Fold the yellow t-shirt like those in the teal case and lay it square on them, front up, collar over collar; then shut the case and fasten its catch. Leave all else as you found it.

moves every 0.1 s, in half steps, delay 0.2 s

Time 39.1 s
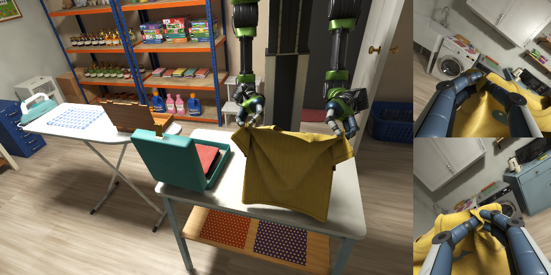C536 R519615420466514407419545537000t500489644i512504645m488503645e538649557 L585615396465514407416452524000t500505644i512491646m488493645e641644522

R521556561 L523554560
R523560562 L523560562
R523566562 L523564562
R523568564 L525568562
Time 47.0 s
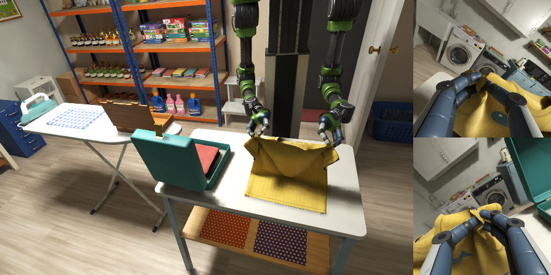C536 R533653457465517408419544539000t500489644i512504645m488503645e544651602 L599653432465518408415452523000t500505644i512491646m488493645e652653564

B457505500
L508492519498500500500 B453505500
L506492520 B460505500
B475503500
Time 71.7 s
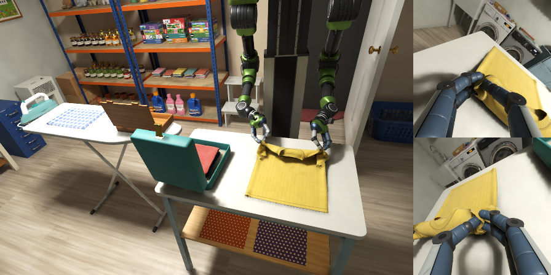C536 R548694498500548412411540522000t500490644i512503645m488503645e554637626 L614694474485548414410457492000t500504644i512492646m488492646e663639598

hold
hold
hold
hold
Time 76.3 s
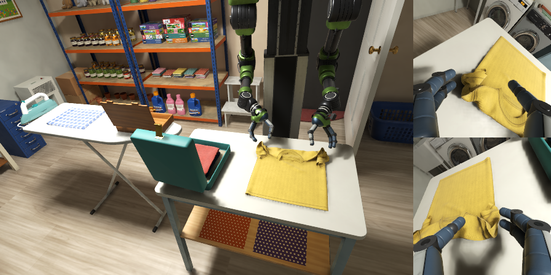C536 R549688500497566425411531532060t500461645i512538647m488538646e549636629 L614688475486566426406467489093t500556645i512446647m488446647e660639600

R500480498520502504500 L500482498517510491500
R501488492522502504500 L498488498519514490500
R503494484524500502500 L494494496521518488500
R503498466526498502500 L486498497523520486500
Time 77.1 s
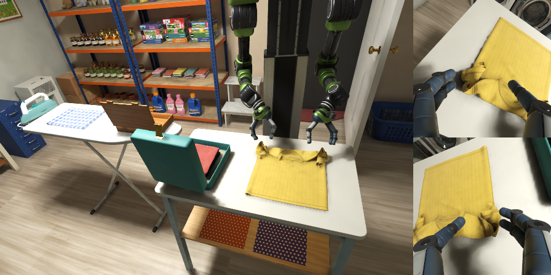C536 R549685493494583445410519539060t500461645i512538647m488538646e542644616 L611685475485583446402482500093t500556645i512446647m488446647e656645589

R517502382532498502500 L441504495527524484500
R518502376532498500500 L438504497527524484500
R518504374530498500500 L438504497527524484500
R519504378530498500500 L440506499527524486500
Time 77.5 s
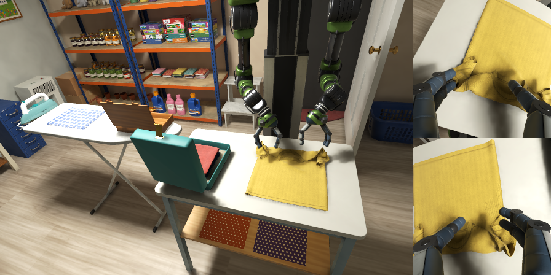C536 R552686474494592461409511540060t500461645i512538647m488538646e540652588 L601686475487591461401491512093t500556645i512446647m488446647e656650574

R519506388528496502500 L444506500527524486500
R518504400528496502500 L450506502525522486500
R515506415524496500500 L456506503523520486500
R515508429520498498500 L462508505519516490500
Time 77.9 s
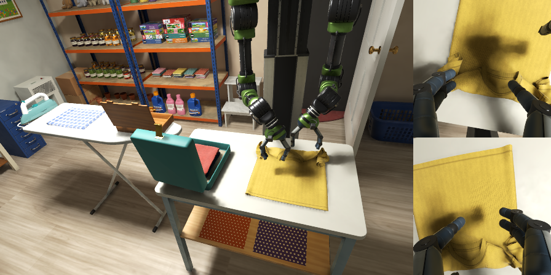C536 R555687455494597477408504540060t500461645i512538647m488538646e540651559 L592687475492597477403497524093t500556645i512446647m488446647e651652559

R513514441516496497500 L468512504517510493500
R512522449514496497500 L472516504514506495500
R510528453512496495500 L476518504512504495500
R509532459510496495500 L478520504512504497500
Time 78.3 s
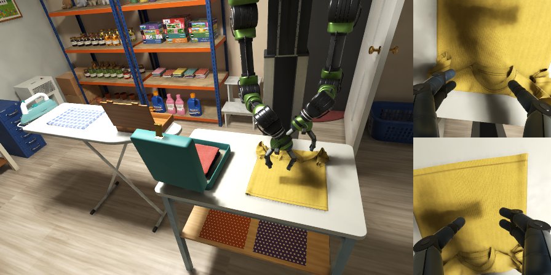C536 R557690443496599488408500538060t500461645i512538647m488538646e541647542 L586689475496599488405500531093t500556645i512446647m488446647e646653550

R509532463510498495500 L480520504510504497500
R508532469508498497500 L482520503510502497500
R508530471508498497500 L484520503508502497500
R508528475506498498500 L488520503508502497500
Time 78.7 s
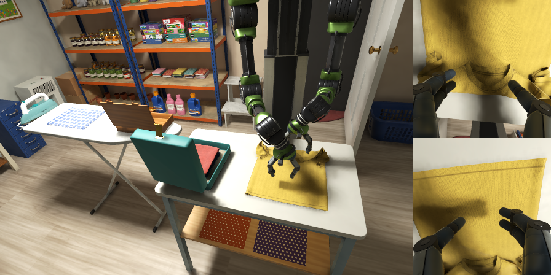C536 R559696437498600495407500537060t500461645i512538647m488538646e541642533 L583693476498600494406500533093t500556645i512446647m488446647e644653546

R506526477506498498500 L488518505506502498500
R506526479506498498500 L490516503506502498500
R505524482506498498500 L490514503506502498500
R503514488 L494510502
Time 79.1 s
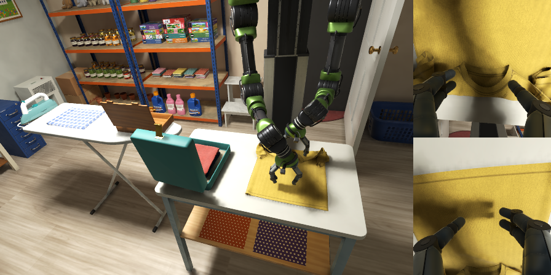C536 R560701432499600499407500536060t500461645i512538647m488538646e541638526 L581696476499600498406500534093t500556645i512446647m488446647e642652544

hold
hold
hold
hold
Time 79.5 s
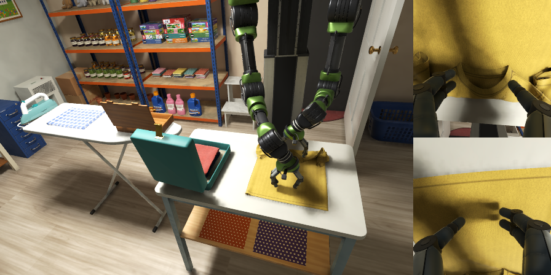C536 R560703431500600501406500535060t500461645i512538647m488538646e541636523 L580698476500600500406500534093t500556645i512446647m488446647e642652543

R500500502
L500502502
R500502502 L498506502
R500504502 L498512502
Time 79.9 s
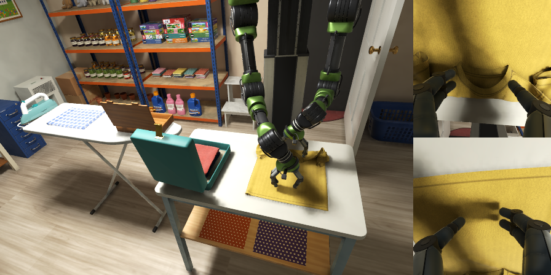C536 R560703431500600500406500535060t500461645i512538647m488538646e541636523 L580698476500600500406500534093t500556645i512446647m488446647e642652543

R500506502 L498518502
R500508502 L498522502
R500508502498498500500 L496524502
R500508504 L496522502
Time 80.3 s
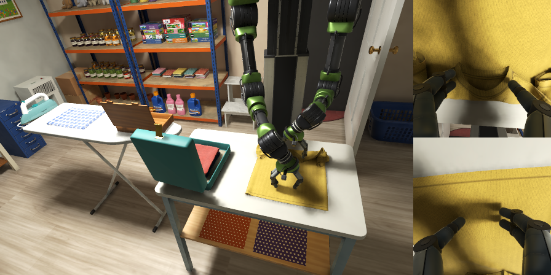C536 R560704431500600500406500535060t500461645i512538647m488538646e541636522 L579700476500600500406500534093t500556645i512446647m488446647e642652543

R500506504 L498518504498502500500
R500504504 L498512502
hold
L500502502
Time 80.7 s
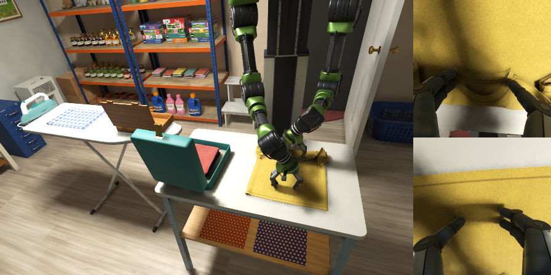C536 R560705431500600500406500534060t500461645i512538647m488538646e541636523 L579704477500600500406500535093t500556645i512446647m488446647e642652543

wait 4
R500496502
L500498504
hold
R500498504
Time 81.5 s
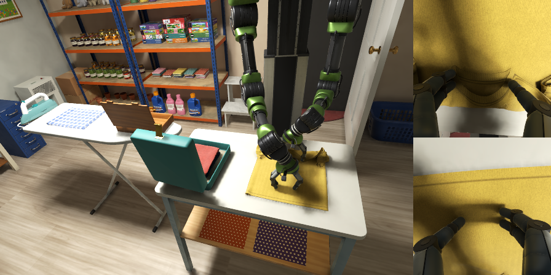C536 R560705431500600500406500534060t500461645i512538647m488538646e541636523 L579704477500600500406500535093t500556645i512446647m488446647e642652543

hold
hold
hold
R500500502
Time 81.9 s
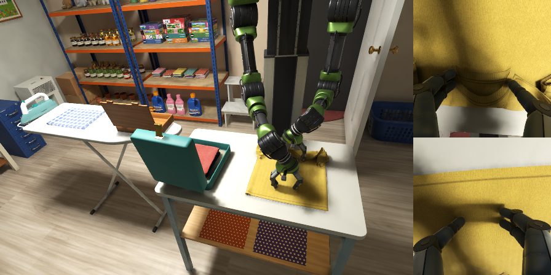C536 R560705431500600500406500534060t500461645i512538647m488538646e541636523 L579704477500600500406500535093t500556645i512446647m488446647e642652544

R500502502
R500506502
R500508502
R500508502
R500508502i500499500
hold
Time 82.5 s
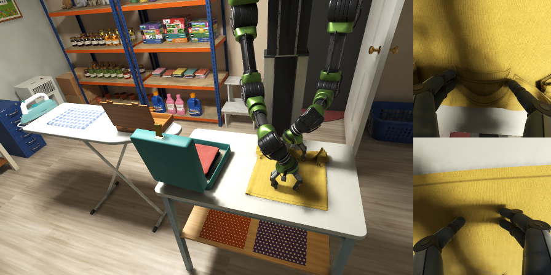C536 R560706431500600500406500535060t500461645i512538647m488538646e541636523 L579704477500600500406500535093t500556645i512446647m488446647e642652544

R500506502 L500500500
hold
hold
Rm500499501
L500500500
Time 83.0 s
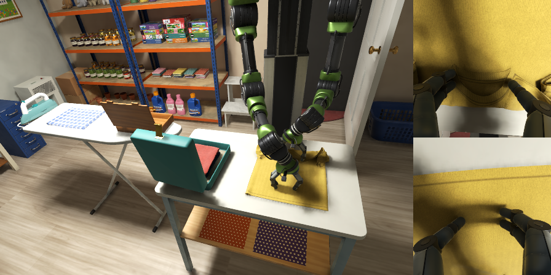C536 R560706431500600500406500535060t500461645i512538646m488538646e541636522 L579704477500600499406500535093t500556645i512446647m488446647e642652543

L500502500
R500504502
Ri500498501 L500502502
L500502502
hold
L500502502
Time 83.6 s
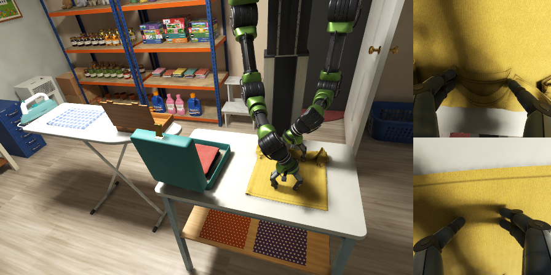C536 R560706431500600500406500535060t500461645i512538647m488538647e541636522 L579705477500600500406500535093t500556645i512446647m488446647e642652543

hold
Rt500500501
L500500500
hold
Ri500499500
hold
L500500502
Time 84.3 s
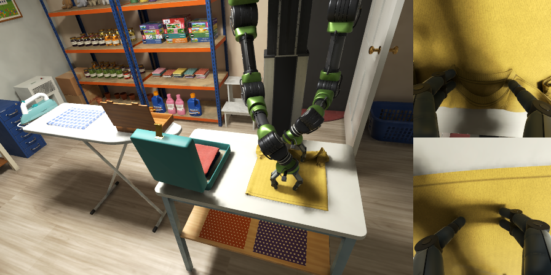C536 R560706431500600500406500535059t500461646i512538647m488538647e541636522 L579705477500600500406500535093t500556645i512446647m488446647e642652543

Rt500500499m500499500 L503500508
L505500516
Ri500498499 L508500523
L510502525
L510502525
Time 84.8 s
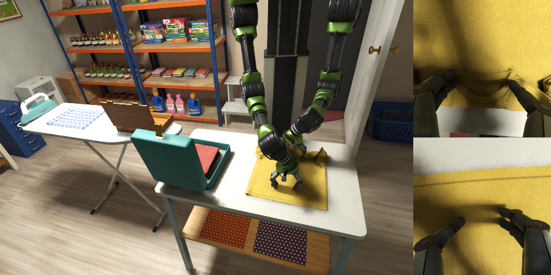C536 R560706431500600500406500535059t500461645i512537647m488538647e541636522 L580705479500600499406500535093t500556645i512446647m488446647e643652545

L510502523
Ri500500501 L508502525
Rt500499500 L508502525
L508502525
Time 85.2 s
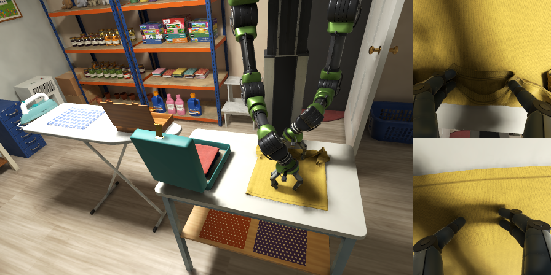C536 R560706431500600500406500535059t500461645i512537646m488538647e541636522 L581705482500600499406500535093t500556645i512445647m488446647e645653549

Ri500501500 L510502525
L510500525
Rt500500501 L510502525
L508502525
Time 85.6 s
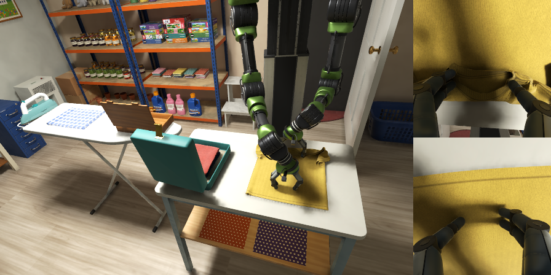C536 R560706431500600500406500535059t500461645i512537646m488538647e541636522 L583705486500600499406500535093t500556645i512445647m488446647e647653552

L508502525
L510502525
R500506504 L510502525
Ri500501501 L510502525m500499499
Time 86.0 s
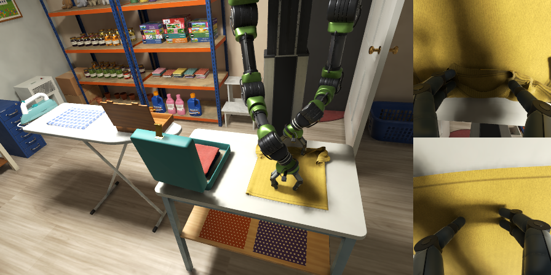C536 R560706431500600500406500535059t500461646i512537646m488538647e541636522 L584706490500600499406500535093t500556645i512445647m488446647e650653555

L510502525i500501499
L510502527
Ri500502500 L508502525
Rt500500499 L508502525
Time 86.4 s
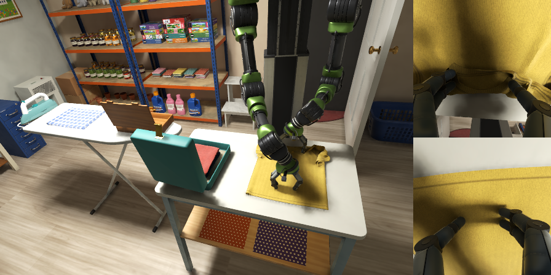C536 R560706431500600500406500535059t500461646i512537647m488538647e541636522 L586706494500600499406500535093t500556645i512446646m488445646e652652559

L508502525
L508502525i500499501m500500501
L508502525
L507502517
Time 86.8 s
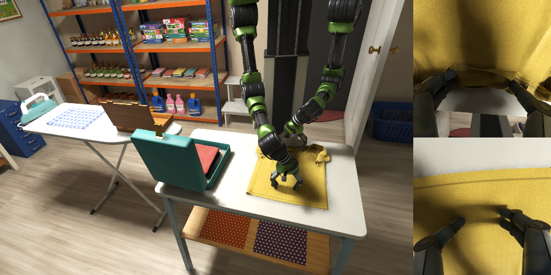C536 R560706431500600500406500535059t500461645i512537646m488538647e541636522 L587706498500600499406500535093t500556645i512446646m488445646e655652562

hold
hold
Rt500500501i500502501
L500502504
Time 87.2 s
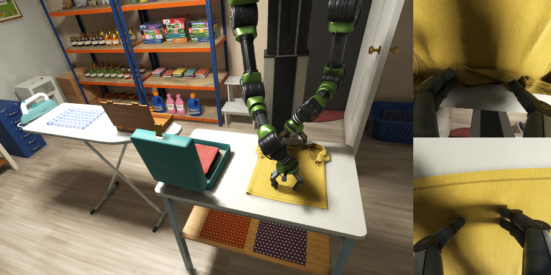C536 R560706431500600500406500534059t500461646i512538647m488538647e541636522 L588706500500600499406500535093t500556645i512445647m488445647e656652563

hold
Rm500498500 L502502506
Rt500499500 L505500512
L507500517
L508502521
L508502523
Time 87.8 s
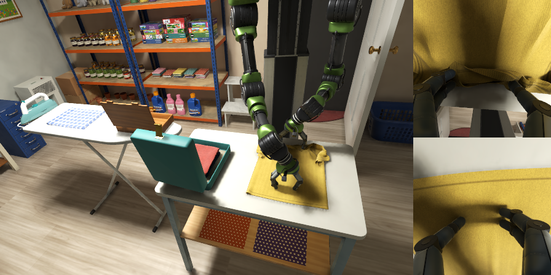C536 R560706431500600500406500534059t500461646i512538647m488538646e541636522 L588705501500600499406500535093t500556645i512445647m488445647e657652564

L508500523i500501500
L508500523
Ri500502500 L508500521
L508502521
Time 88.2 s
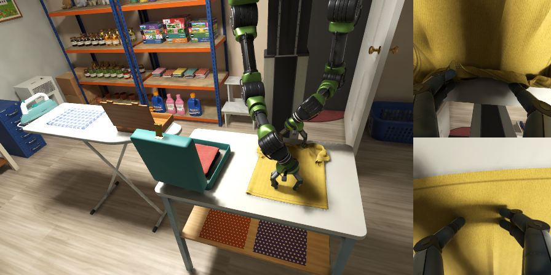C536 R560706431500600500406500534059t500461646i512538647m488538646e541636522 L590705505500600499407501535093t500556645i512446647m488445647e659651567

L508502521
L508502521
Rm500499501 L506500522
L506500522
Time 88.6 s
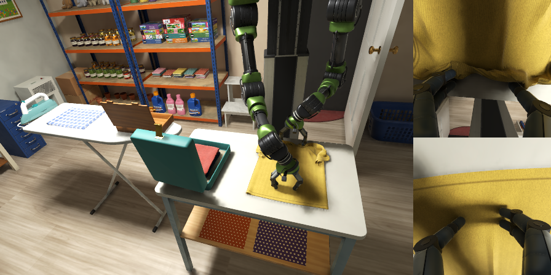C536 R560706431500600500406500534059t500461646i512538646m488538646e541636522 L591706508500600499406501535093t500556645i512446647m488445647e661650569

L508500521
L508500521i500499500
L508500521
L508502521
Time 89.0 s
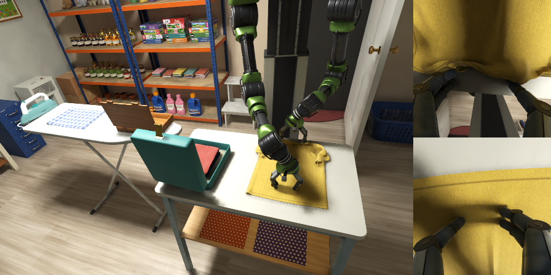C536 R560706431500600500406500534060t500461646i512538647m488538647e541636522 L592706512500600499406500535093t500556646i512446647m488445647e664649572

Rm500499500 L508502521
Rt500500499 L505502518
hold
hold
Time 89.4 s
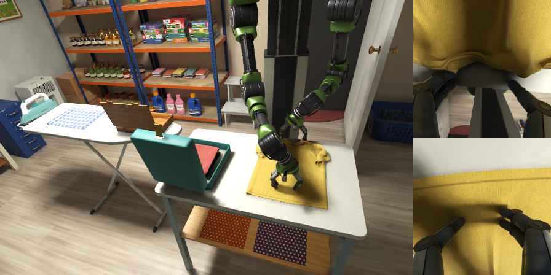C536 R560706431500600500406500534059t500461645i512538646m488538647e541636522 L593706515500600499406500535093t500556645i512445647m488445647e667648574

hold
Ri500501500
Rt500500501i500501501
L500498502
L502492506
L503482512
L505472514
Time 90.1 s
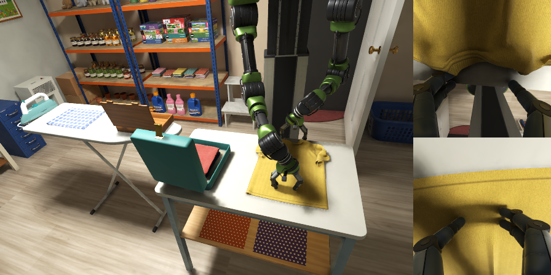C536 R560706431500600500406500535059t500461646i512538647m488538647e541636522 L594706516500600500406500535093t500556646i512445647m488445647e667648574

L503462514
L503452510
L500444504
L500444500
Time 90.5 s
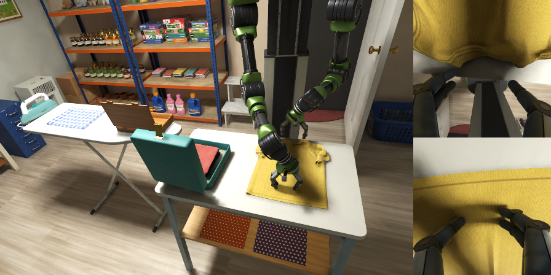C536 R560706431500600500406500535059t500461646i512538647m488538647e541636522 L594700518500600499406500535093t500556645i512445647m488445647e669647575

L498446496
L498456496
L498464494
Ri500501500
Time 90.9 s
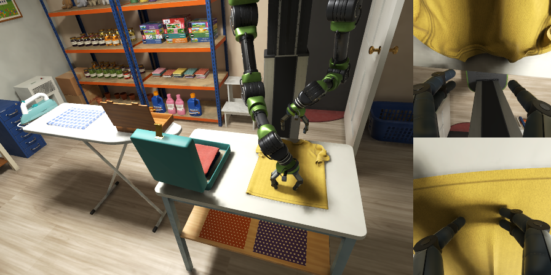C536 R560706431500600500406500535059t500461646i512538647m488538647e541636522 L594691517500600499406500535093t500556646i512445647m488445647e668648575

hold
hold
hold
Ri500501500
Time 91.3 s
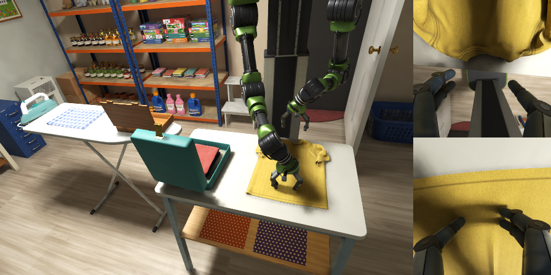C536 R560706431500600500406500535059t500461646i512538646m488538647e541636522 L594689517500600500406500535093t500556645i512445647m488445647e667648574

Ri500501500
Ri500501500
Ri500501500 L498500500
Ri500500501
Ri500500501
Ri500500501
Ri500500499
Ri500500499
R500504504t500504500i500496500m500495500 L500498500t500496500i500504500m500504500
R500496504t500505500i500495501 L504496494t500488500i500512500m500511500
R502486504 L507494487t500488500i500512500m500511500
R502474506t500501500i500499500m500499500 L508494479t500488500i500512500m500511500
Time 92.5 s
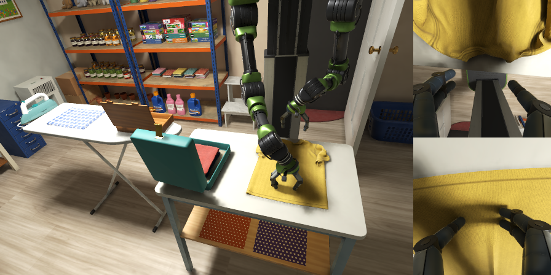C536 R560706431500600500406500535057t500462646i512537646m488537647e541636522 L594689516500600500406500535089t500554646i512447647m488447647e667648574

R503464508t500512497i500491498m500491498 L510494475t500488500i500512500m500512500
R503458512t500523493i500482496m500482496 L514494471500500500500t500489500i500512500m500512500
R503458514t500525492i500481495m500480495 L515494465t500497500i500503500m500502500
R505462518t500493502i500504501m500504501 L517494459t500486497i500511498m500510498
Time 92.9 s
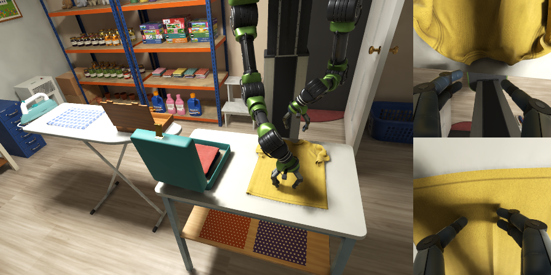C536 R561702432500600500406500534042t500471644i512530646m488530646e541637524 L595688513500600500406500535059t500538646i512462647m488461647e664649573

R504470522 L518496452t500497500i500502500m500502500
R504478530 L520498444t500487497i500510498m500511498
R501486538 L521500438t500504501i500499501m500500501
R496492552 L523500432t500504501
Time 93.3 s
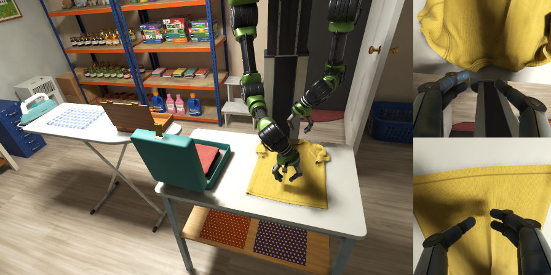C536 R562696434500600499406500534038t500472645i512527646m488527646e542639528 L598687505500600500406500535043t500529645i512470646m488468646e658650570

R491494565 L525502428m500497501
R486494579 L524504426
R483494590t500499500 L524506424
R478496598502502500500 L524508424
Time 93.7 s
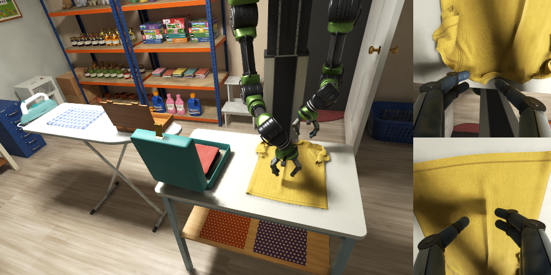C536 R561695443500600499406500534044t500469645i512530646m488530646e541644537 L602687494500600500406500535045t500532645i512470647m488469647e652652563

R474496604 L522508424
R472498606 L521510428
R472498604 L519512434500500500500
R474498600 L517512440
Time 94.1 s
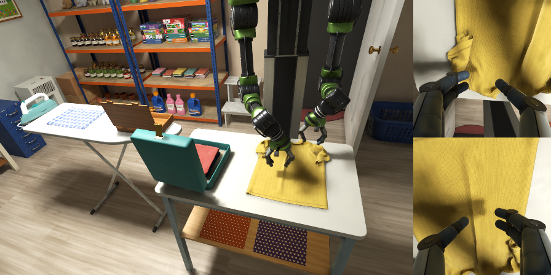C536 R557694459500600500406500535045t500468645i512530646m488530646e540650553 L606689481500600500406500535046t500532646i512469647m488469647e648653553

R475498594 L516512447
R477500586 L512510453
R480500576 L511510459
R481500570 L509510463
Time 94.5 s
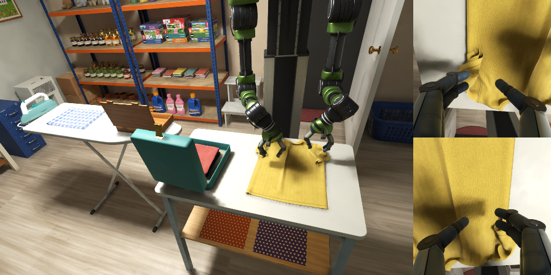C536 R553694475500600500406500535045t500468645i512530646m488530646e539652569 L609691470499600501406499535046t500532646i512469647m488469647e646653545

R483498560 L509508467
R489500543 L506506479
hold
R499500508
